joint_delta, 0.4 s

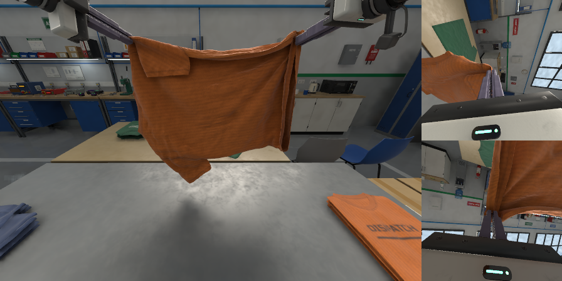R joints 109 41 -55 68 -110 65 -170, 699 -286 643, 94 25 -24, -26 97 -1, 6. L joints 134 43 -99 63 -71 50 -81, 689 259 645, 88 -37 -29, 31 1 95, 3. Torso joints 361. Base. Head 0 27. Camera 162 0 560, 89 0 -45, 0 -100 0

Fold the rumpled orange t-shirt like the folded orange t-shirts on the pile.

R490407450329444361481501 L413395506350470403456497 T501 B500500500
